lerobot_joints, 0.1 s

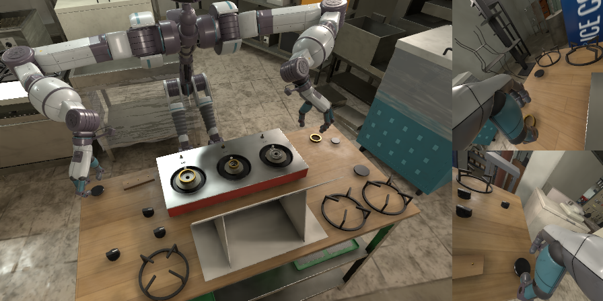R joints 139 93 -121 126 -134 67 -106, 585 -520 36, 1 -1 -100, 86 -50 1, 32, tips 24 22 136, 24 94 137, 8 54 93. L joints 144 69 -120 128 56 -90 109, 634 382 106, 1 0 -100, -66 -76 0, 62, tips 22 -17 153, 34 -99 155, 9 -99 154. Torso joints 403. Base. Camera 1336 -237 817, -68 22 -70, 33 94 -2
{"right_j1.pos": 139.1, "right_j2.pos": 93.2, "right_j3.pos": -120.8, "right_j4.pos": 125.9, "right_j5.pos": -134.2, "right_j6.pos": 67.2, "right_j7.pos": -105.9, "right_grip.pos": 27, "right_thumb_x.pos": 23.7, "right_thumb_y.pos": 22.1, "right_thumb_z.pos": 135.7, "right_index_x.pos": 24.1, "right_index_y.pos": 94.2, "right_index_z.pos": 137.4, "right_middle_x.pos": 8.2, "right_middle_y.pos": 54.2, "right_middle_z.pos": 93.1, "left_j1.pos": 144.1, "left_j2.pos": 69.3, "left_j3.pos": -120.1, "left_j4.pos": 127.6, "left_j5.pos": 56.5, "left_j6.pos": -89.9, "left_j7.pos": 108.5, "left_grip.pos": 52, "left_thumb_x.pos": 21.7, "left_thumb_y.pos": -17.2, "left_thumb_z.pos": 153.3, "left_index_x.pos": 34.0, "left_index_y.pos": -99.0, "left_index_z.pos": 154.5, "left_middle_x.pos": 9.3, "left_middle_y.pos": -99.3, "left_middle_z.pos": 154.3, "t1.pos": 403.2, "forward.pos": 0.0, "left.pos": 0.0, "turn_left.pos": 0.0}

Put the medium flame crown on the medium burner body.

{"right_j1.pos": 139.0, "right_j2.pos": 93.1, "right_j3.pos": -120.9, "right_j4.pos": 125.8, "right_j5.pos": -134.3, "right_j6.pos": 67.2, "right_j7.pos": -105.9, "right_grip.pos": 27, "right_thumb_x.pos": 23.6, "right_thumb_y.pos": 21.8, "right_thumb_z.pos": 135.7, "right_index_x.pos": 24.1, "right_index_y.pos": 94.3, "right_index_z.pos": 137.4, "right_middle_x.pos": 8.0, "right_middle_y.pos": 54.1, "right_middle_z.pos": 93.5, "left_j1.pos": 142.0, "left_j2.pos": 73.7, "left_j3.pos": -122.2, "left_j4.pos": 126.9, "left_j5.pos": 51.8, "left_j6.pos": -86.7, "left_j7.pos": 105.8, "left_grip.pos": 52, "left_thumb_x.pos": 21.8, "left_thumb_y.pos": -16.9, "left_thumb_z.pos": 153.3, "left_index_x.pos": 34.0, "left_index_y.pos": -99.2, "left_index_z.pos": 154.6, "left_middle_x.pos": 9.3, "left_middle_y.pos": -99.4, "left_middle_z.pos": 154.3, "t1.pos": 403.5, "forward.pos": 0.0, "left.pos": -0.1, "turn_left.pos": 0.0}
